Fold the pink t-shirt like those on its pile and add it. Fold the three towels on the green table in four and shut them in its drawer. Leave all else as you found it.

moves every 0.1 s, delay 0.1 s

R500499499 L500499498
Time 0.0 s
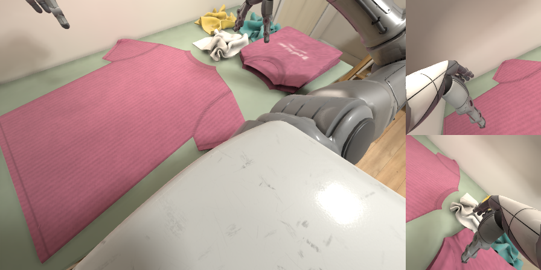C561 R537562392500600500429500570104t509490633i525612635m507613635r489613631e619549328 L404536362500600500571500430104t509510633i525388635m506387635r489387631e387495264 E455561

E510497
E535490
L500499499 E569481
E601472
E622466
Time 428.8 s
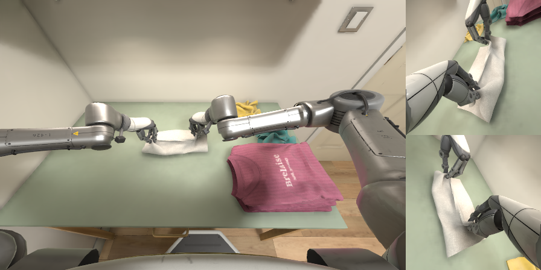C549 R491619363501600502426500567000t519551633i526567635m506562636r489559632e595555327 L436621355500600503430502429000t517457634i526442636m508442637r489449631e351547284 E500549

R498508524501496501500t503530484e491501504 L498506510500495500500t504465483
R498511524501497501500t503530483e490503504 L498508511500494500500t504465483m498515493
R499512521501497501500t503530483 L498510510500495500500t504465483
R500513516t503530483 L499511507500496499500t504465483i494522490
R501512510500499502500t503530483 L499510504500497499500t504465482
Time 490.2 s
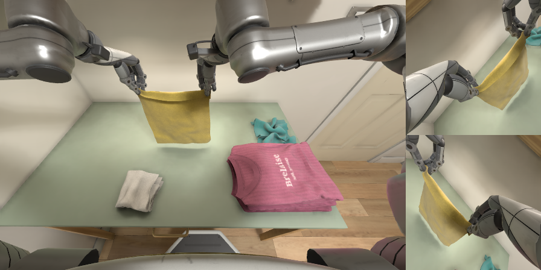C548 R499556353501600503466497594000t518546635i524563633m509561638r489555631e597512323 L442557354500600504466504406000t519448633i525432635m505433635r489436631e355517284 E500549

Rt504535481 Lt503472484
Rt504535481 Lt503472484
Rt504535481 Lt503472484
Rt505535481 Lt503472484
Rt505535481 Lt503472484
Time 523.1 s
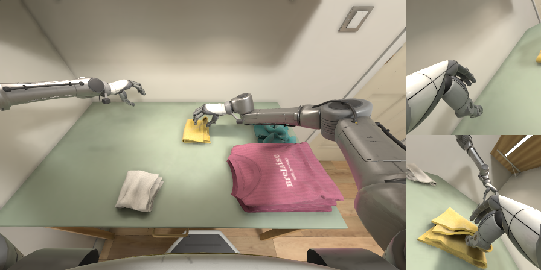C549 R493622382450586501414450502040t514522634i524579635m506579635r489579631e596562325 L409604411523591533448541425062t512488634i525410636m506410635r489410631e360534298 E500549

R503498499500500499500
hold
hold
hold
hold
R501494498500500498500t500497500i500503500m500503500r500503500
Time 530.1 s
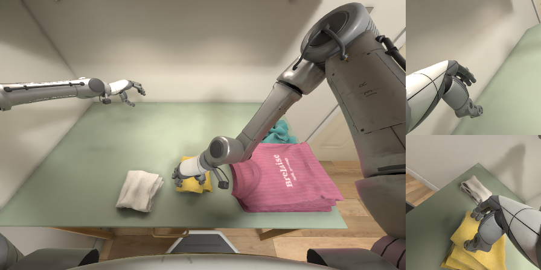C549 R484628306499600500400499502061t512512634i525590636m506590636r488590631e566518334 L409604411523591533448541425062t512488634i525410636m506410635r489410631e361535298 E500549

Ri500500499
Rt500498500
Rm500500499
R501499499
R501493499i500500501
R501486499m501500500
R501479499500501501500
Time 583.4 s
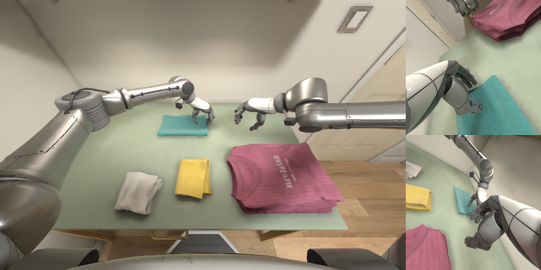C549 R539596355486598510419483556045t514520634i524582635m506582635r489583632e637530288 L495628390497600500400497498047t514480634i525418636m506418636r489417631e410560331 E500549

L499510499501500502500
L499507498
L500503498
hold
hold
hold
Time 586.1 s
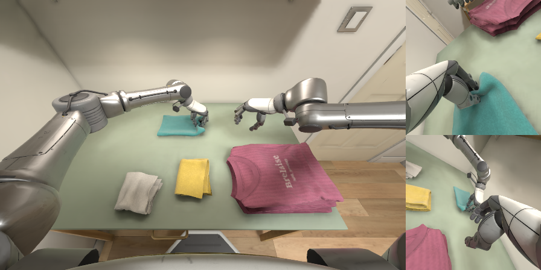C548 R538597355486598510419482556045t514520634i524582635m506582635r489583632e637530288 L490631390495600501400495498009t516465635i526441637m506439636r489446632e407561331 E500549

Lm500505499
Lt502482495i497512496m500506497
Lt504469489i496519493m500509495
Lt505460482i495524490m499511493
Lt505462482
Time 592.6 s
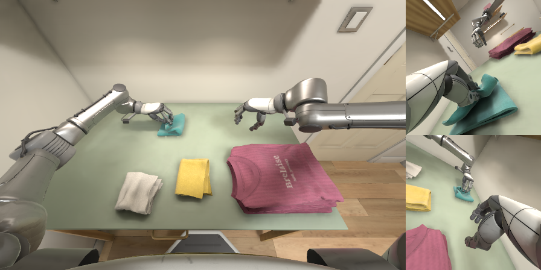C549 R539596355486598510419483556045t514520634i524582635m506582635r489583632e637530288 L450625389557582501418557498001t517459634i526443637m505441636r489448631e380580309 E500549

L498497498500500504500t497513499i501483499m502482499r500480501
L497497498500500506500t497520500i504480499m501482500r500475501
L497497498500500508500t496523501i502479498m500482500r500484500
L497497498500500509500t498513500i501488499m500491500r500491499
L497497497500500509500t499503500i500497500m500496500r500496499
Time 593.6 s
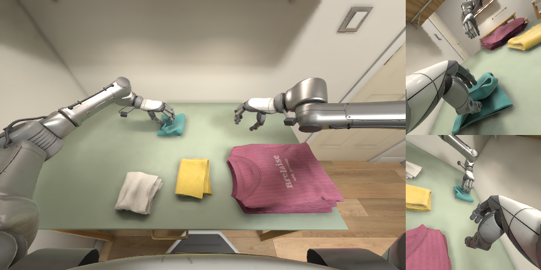C549 R539596355486598510419483556045t514520634i524582635m506582635r489583632e637530288 L447624388533594501406533498044t514480634i525419636m507419635r489419632e376569310 E500549

L498498497500500508500
L498498498500500508500
L498498498500500509500
L497497498500500509500
L497498498500500509500
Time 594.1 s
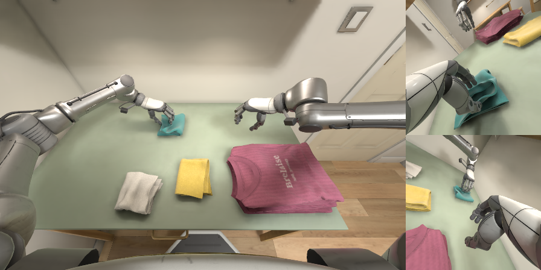C549 R539596355486598510419483556045t514520634i524582635m506582635r489583632e637530288 L445623387520598501402520498044t514479634i525419636m507419635r489419632e375565311 E500549

L497498498500500509500
L498498498500500509500
L497498498500500508500e504490506
L498498498500500506500
L498499498500500504500
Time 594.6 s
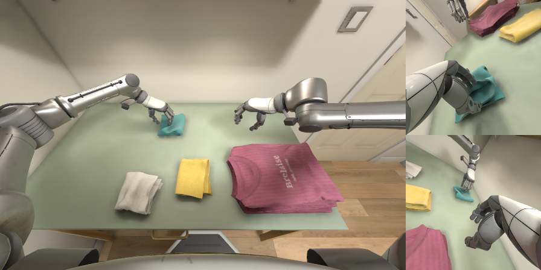C549 R539596355486598510419483556045t514520634i524582635m506582635r489583632e637530288 L443623387503600500400503498044t514479634i525419636m507419635r489419632e376559313 E500549

hold
L500499499500500501500
hold
hold
hold
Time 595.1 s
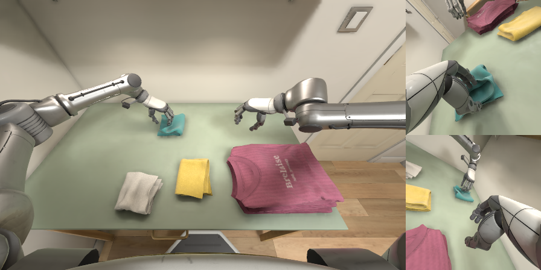C549 R539596355486598510419483556045t514520634i524582635m506582635r489583632e637530288 L442623387500600500400500498044t514479634i525419636m507419635r489419632e376558313 E500549

L503496499500500502500
L506493500500500505500
L511491500500500508500
L515492500500500509500
L519497501500500510500
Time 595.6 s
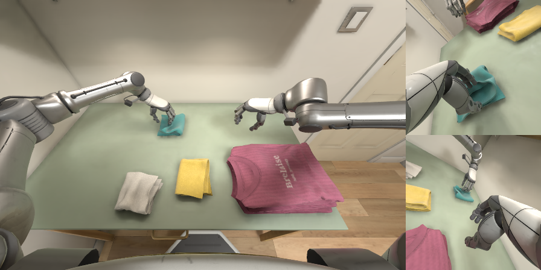C549 R539596355486598510419483556045t514520634i524582635m506582635r489583632e637530288 L445621387492600500400492498044t514479634i525419636m507419635r489419632e379555317 E500549

L520501501500500511500
L514506500500500508500
L503510499
L491508499
L483503499e495499497
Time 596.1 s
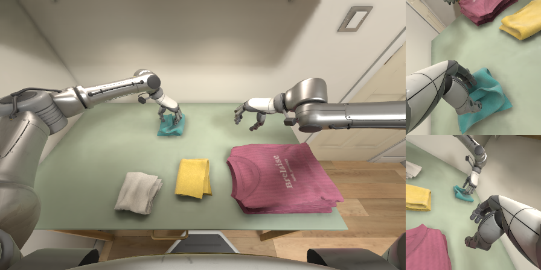C549 R539597355486598510419483556045t514520634i524582635m506582635r489583632e637530288 L451624387479598499402479498044t514479634i525419636m507419635r489419632e385555321 E500549

L479500499
L478500499
L478500499
L479500499
L480499499
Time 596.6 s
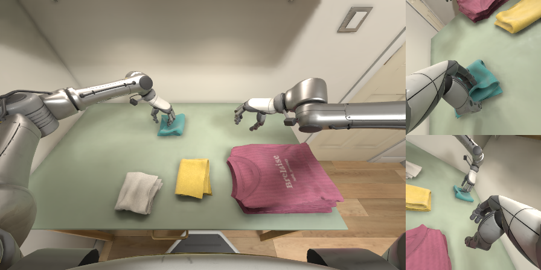C549 R539597355486598510419483556045t514520634i524582635m506582635r489583632e637530288 L440624387480598499402479498044t514479634i525419636m507419635r489419632e380554317 E500549

L480498499
L481495499
L482492499
L486488498500500499500
L492485497500500497500
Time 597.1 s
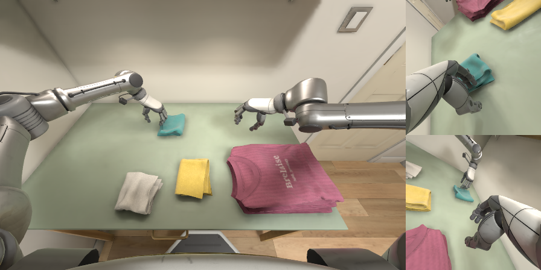C549 R539597355486598510419483556045t514520634i524582635m506582635r489583632e637530288 L430622387480598499402480498044t514479634i525419636m507419635r489419632e375553314 E500549

L496483497500500496500
L498483497500500496500e496492497
L498486497
L499489497500500498500
hold
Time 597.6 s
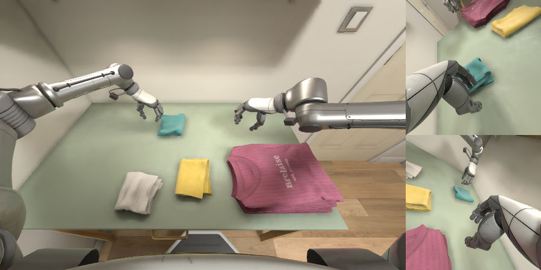C549 R539596355486598510419483556045t514520634i524582635m506582635r489583632e637530288 L429614386485599500401485498044t514479634i525419636m507419635r489419632e372549312 E500549

L500498499
hold
hold
L507498500t500501500i500499500m500498500r500498500
L514498501t499505500i500495500m500495500r500494500
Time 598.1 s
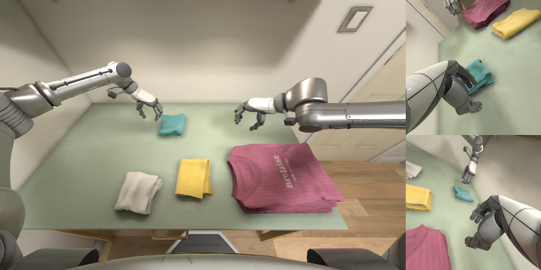C549 R539596355486598510419483556045t514520634i524582635m506582635r489583632e637530288 L429614386486599500401486498044t514479634i525419636m507419635r489419632e373549312 E500549

L523498502t499507500i500493500m500493500r500493500
L528498502m500495500
L533498502
L535498503t500501500
L538499503e524500518
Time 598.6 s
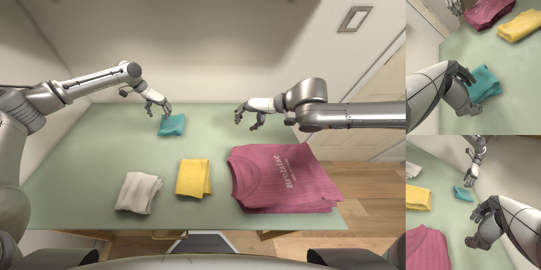C549 R539596355486598510419483556045t514520634i524582635m506582635r489583632e637530288 L441613388486599499401486498058t513486634i525412636m507412635r489412632e378550316 E500549

L539501503501500501500
L538504503
L535507502500500501500
L526511501
L517514499
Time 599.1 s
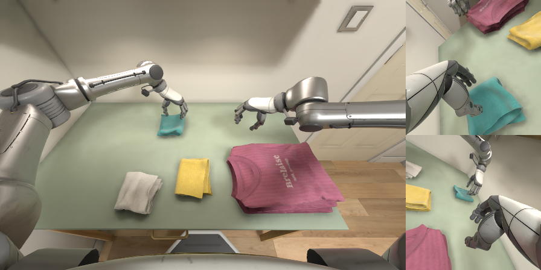C549 R539596355486598510419483556045t514520634i524582635m506582635r489583632e637529288 L460615390484599499401484498058t513486634i525412636m507412635r489412632e390551324 E500549

L508515499
L504513499
L501508499
hold
hold
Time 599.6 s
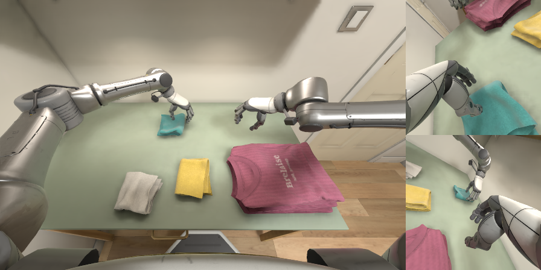C549 R539596355486598510419483556045t514520634i524582635m506582635r489583632e637529288 L466622390484599499401484498058t513486634i525412636m507412635r489412632e394555326 E500549

hold
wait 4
L499502499
L498505499
L498509498
L498512498
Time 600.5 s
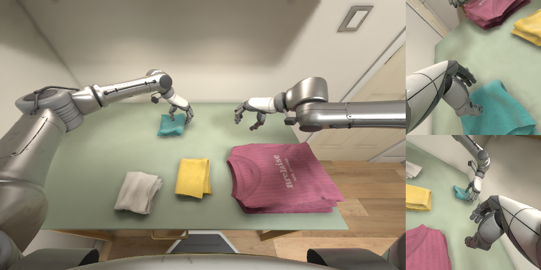C549 R539596355486598510419483556045t514520634i524582635m506582635r489583632e637529288 L465624390484599499401484498058t513486634i525412636m507412635r489412632e394556326 E500549

L499513499
L499512499
L499508499
L499505499
L499503499
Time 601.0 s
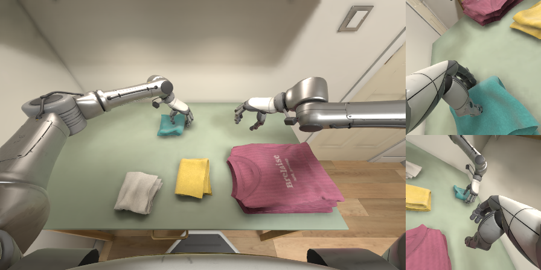C549 R539596355486598510419483556045t514520634i524582635m506582635r489583632e637529288 L465629390484599499401484498058t513486634i525412636m507412635r489412632e394559325 E500549

hold
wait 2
L498499499t501496500i500503500m500504500r500504500
L497499499t501495500i500505500m500505500r500505500
L496499499t501495500m500505500r500505500
L497500499t501496500i500505500m500505500r500505500
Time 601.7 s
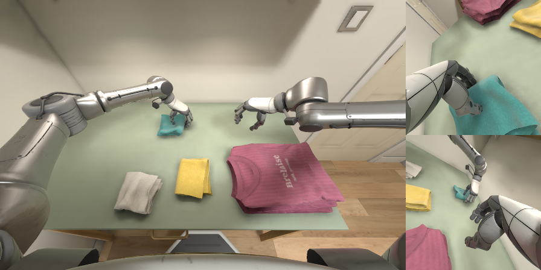C549 R539596355486598510419483556045t514520634i524582635m506582635r489583632e637529288 L464630390484599499401484498051t513483634i525416636m507416635r489416632e394560325 E500549

L497500498t501496500i500506500m500505500r500506500
L497500498t501496500i500506500m500505500r500506500
L497499499i500506500m500505500r500506500e502498501
L497500499t501496500i500506500m500505500r500506500
L497500499t501496500i500506500m500505500r500506500
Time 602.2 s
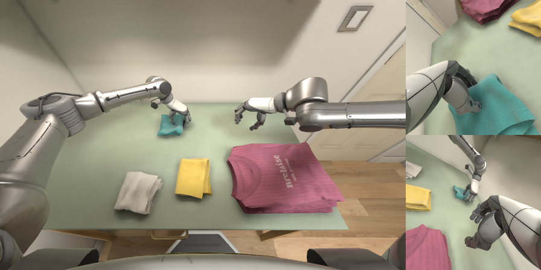C549 R539596355486598510419483556045t514520634i524582635m506582635r489583632e637530288 L463630390484599499401484498039t514478634i525424636m507424635r489424632e393559325 E500549

L496500498t501496500i500507500m500505500r500506500
Lt501496500i500507500m500505500r500506500
L497500499t501496500i500507499m500505500r500506500
L496500499t501495500i500507499m500505500r500506500
L496500499t501495500i500506500m500505500r500506499
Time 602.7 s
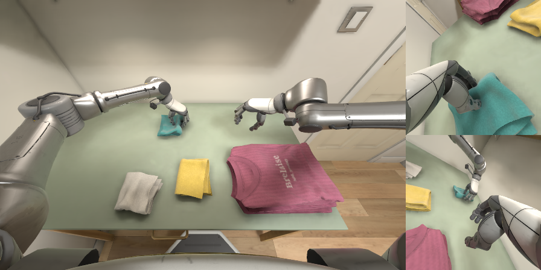C549 R539597355486598510419483556045t514520634i524582635m506582635r489583632e637530288 L461630390484599499401484498026t515474634i525434636m507431636r489433632e392559324 E500549

L496500498t501495500i500505500m500506500r500506499
L496500498t501494500i500506500m500506500r500506500
L496501499t501494500i500507500m500506500r500505500
L496501499t501493500i500507500m500506500r500505500
L496501499t501492500i500508499m500507499r500506500
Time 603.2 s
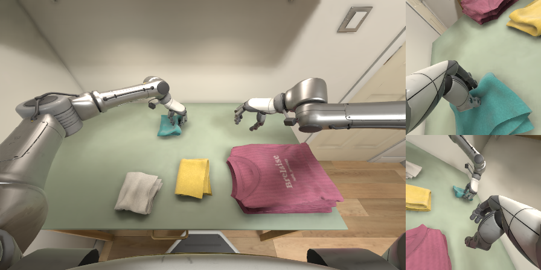C549 R539597355486598510419482556045t514520634i524582635m506582635r489583632e637530288 L460630390484599500401484498016t515470635i525439637m507437636r489440632e392559324 E500549

L495502499t501497499i499504498m500508498r500506500
L496502499m500508499r500506499
Lm499508499r500504499
Lt502485498i499507498m499504498
Lt503471492i497513495m499506495
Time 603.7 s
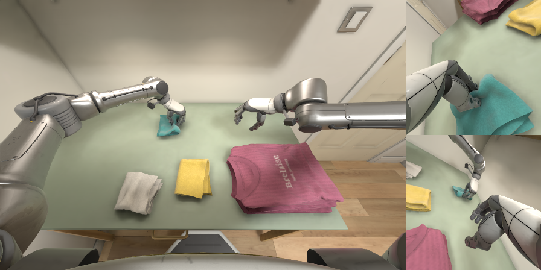C548 R539597355486598510419482556045t514520634i524582635m506582635r489583632e637530288 L459630390484599499401484498013t515473635i525445636m507444637r489447632e391559324 E500549

Lt505459485i495520491m499509493
Lt506457482i494523489m499512493
Lt505459482
Lt505459483
L499500499t505459483m499513493
L498497499t505459483
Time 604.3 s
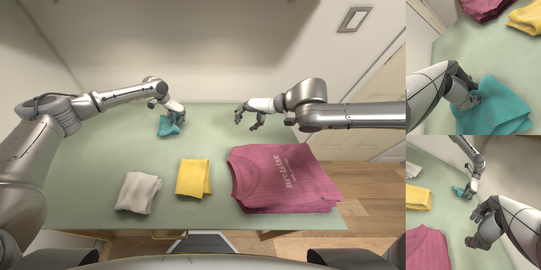C548 R539597355486598510419482556045t514520634i524582635m506582635r489583632e637530288 L459630390484599499401484498008t515468635i526445636m506443636r489447632e391559324 E500549

L498492498t505459483
L497486498t505459483
L496481498t505459483
L496477498t505459483
L495476498t505459482
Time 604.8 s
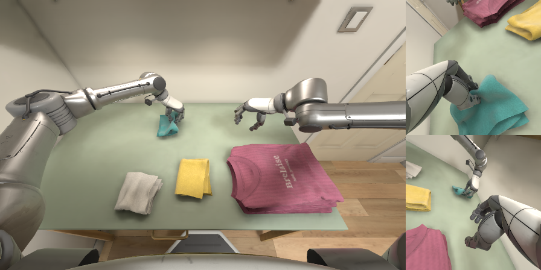C549 R539596355486598510419483556045t514520634i524582635m506582635r489583632e637530288 L458623389484599500401484498008t515468635i526445636m504443636r489447632e389556323 E500549

L494478498t505459482
L494482498t505459482e498488501
L495486499t505459482e499492500
L496489499t505459482e500496500
Lt505459482e501497501
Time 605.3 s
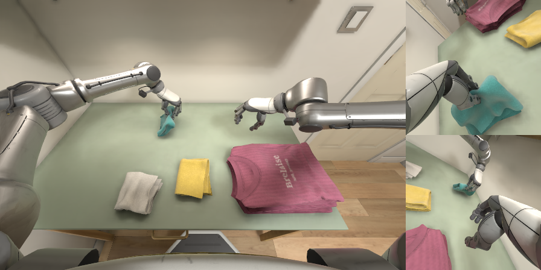C549 R539597355486598510419483556045t514520634i524582635m506582635r489583632e637530288 L455615389484599500401484498008t515468635i526445636m504443636r489447632e386551322 E500549

L499498499t505459482
Lt505459482
Lt505459482
Lt505459482
Lt505459482
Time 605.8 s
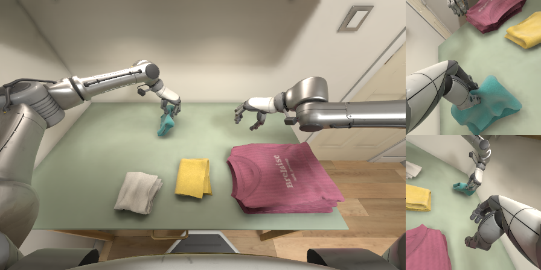C549 R539596355486598510419483556045t514520634i524582635m506582635r489583632e637529288 L455613389484599499401484498008t515468635i526445636m504443636r489447632e386549322 E500549

Lt505459482
Lt505459482
Lt505459482
Lt505459482
Lt505459482
Lt505459482
L499495498t505459482
L497489498500500499500t505459482
L495481497500500498500t505459482
L494476496500500497500t505459482
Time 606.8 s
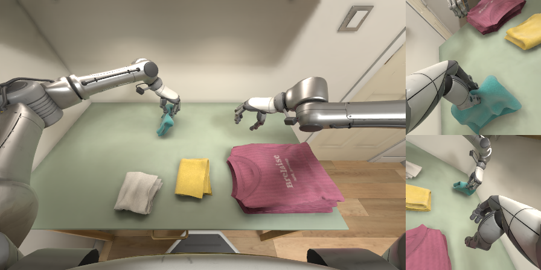C549 R539596355486598510419483556045t514520634i524582635m506582635r489583632e637529288 L454609389485599499401485498008t515468635i526445636m504443636r489447632e385547321 E500549

L493473496501500497500t505459482
L493473495500500496500t505459483
L494473491500500496500t505459483
L496474487500500496500t505459483
L497474483500500496500t505459483m502514493
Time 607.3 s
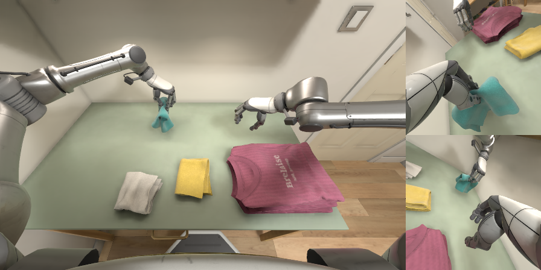C549 R539596355486598510419483556045t514520634i524582635m506582635r489583632e637529288 L452596385492600500400492498008t516467635i526445636m504443636r489447632e379542317 E500549

L498476479499500495500t505460483
L500479477499500495500t505460483
L501483477500500496500t505459482e488490490
L501487481500500497500t505459482e491491492
L501490485t505459482e493496493
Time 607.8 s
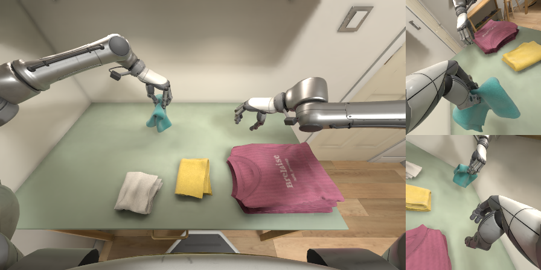C548 R539596355486598510419482556045t514520634i524582635m506582635r489583632e637529288 L452586375499600501400499497007t516467635i526445636m510443636r489446632e371538311 E500549

L501494490t505459482
L500497496499500499500t505459482
Lt505459482
Lt505459482
L499499499500501500500t505459482
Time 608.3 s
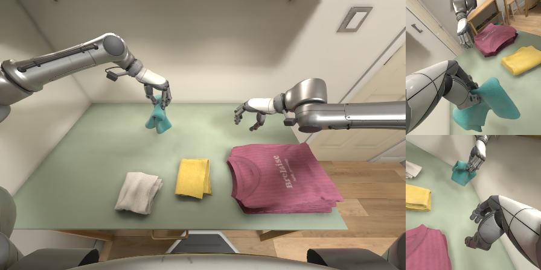C549 R539597355486598510419483556045t514520634i524582635m506582635r489583632e637530288 L452585373500600500400500497007t516467635i526445636m510443637r489446632e370538309 E500549

Lt505459482
L500499499t505459482
Lt505459482
Lt505459482
Lt505459482
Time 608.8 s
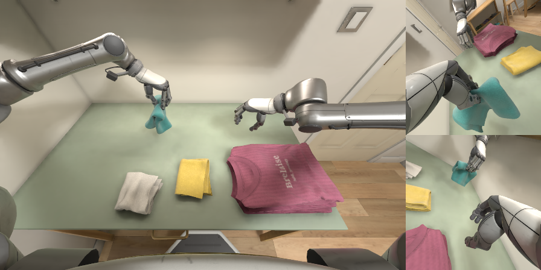C549 R539597355486598510419483556045t514520634i524582635m506582635r489583632e637530288 L452585373500600500400500498007t516467635i526445636m510443637r489446632e370538310 E500549

Lt505459482
Lt505459482
Lt505459482
Lt505459482
Lt505459482
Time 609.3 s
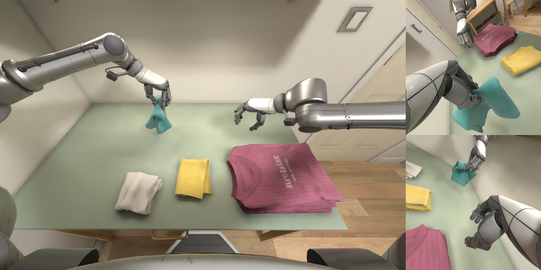C549 R539597355486598510419483556045t514520634i524582635m506582635r489583632e637530288 L452585373500600500400500498007t516467635i526445636m510443637r489446632e370538310 E500549

Lt505459482
Lt505459482
Lt505459482
Lt505459482 B499500500
Lt505459482 B493501502
Lt505459482 B483502505
Lt505459482 B472503508
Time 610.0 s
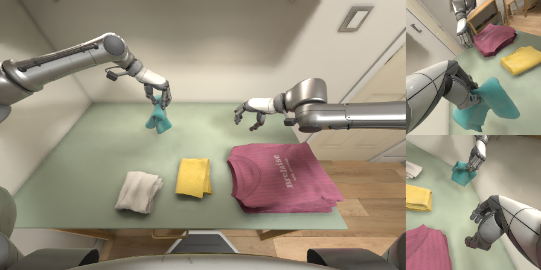C549 R539597355486598510419483556045t514520634i524582635m506582635r489583632e637530286 L452586372499600499400499498007t516467635i526445636m510443637r489446632e369538308 E500549

Lt505459482 B462504511
Lt505459482 B453504513
Lt505459482 B445505515
Lt505459482m495515493 B439506517
Lt505459482 B434506519
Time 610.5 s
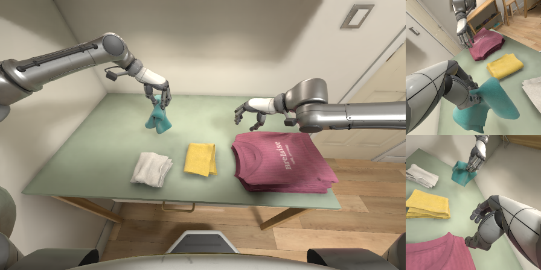C549 R539597355486598510419483556045t514520634i524582635m506582635r489583632e638530289 L452585372500600500400500498007t516467635i526445636m510443637r489446632e370538313 E500549

Lt505459482 B432506519
Lt505459482 B430506520
Lt505459482 B431506520
Lt505459482 B433506519
Lt505459482 B438506517
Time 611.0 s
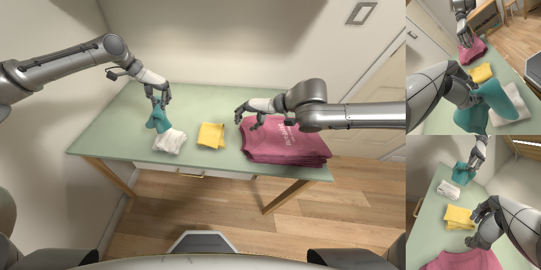C548 R539597355486598510419483556045t514520634i524582635m506582635r489583632e637530288 L452585373500600500400500498007t516467635i526445636m501444637r488448632e370538310 E500549

Lt505459482 B444505516
Lt505459482 B451504514
L501500500500499500500t505459482 B460504511
Lt505459482 B470503508
Lt505459482 B480502506
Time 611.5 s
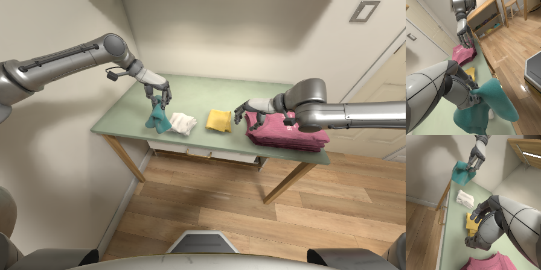C548 R539596356486598510419482556045t514520634i524582635m506582635r489583632e637530289 L452585373500600500400500498007t516467635i526445636m501444637r488448632e370538311 E500549

L500500501t505459482
Lt505459482
Lt505459482
Lt505459482
Lt505459482
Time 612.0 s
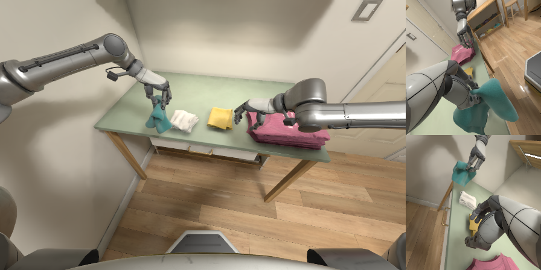C549 R539597355486598510419483556045t514520634i524582635m506582635r489583632e637530288 L452586373500600500400500498007t516467635i526445636m501444637r488448632e370538309 E500549

Lt505459482
Lt505459482
Lt505459482
Lt505459482
Lt505459482
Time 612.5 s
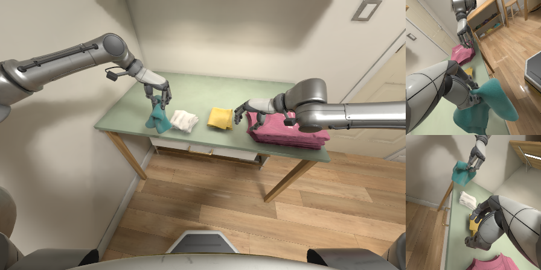C549 R539597355486598510419483556045t514520634i524582635m506582635r489583632e637530288 L452585373500600500400500498007t516467635i526445636m501444637r488448632e370538309 E500549

Lt505459482
Lt505459482
Lt505459482
Lt505459482
Lt505459482
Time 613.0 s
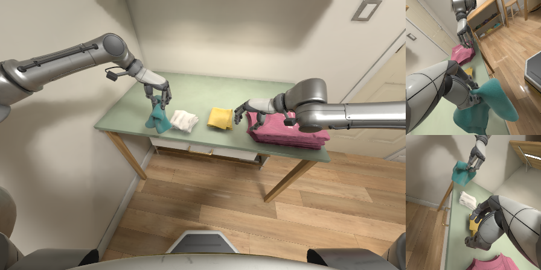C549 R539597355486598510419483556045t514520634i524582635m506582635r489583632e637530288 L452585373500600500400500498007t516467635i526445636m501444637r488448632e370538309 E500549

Lt505459482
Lt505459482
Lt505459482
Lt505459482
Lt505459482
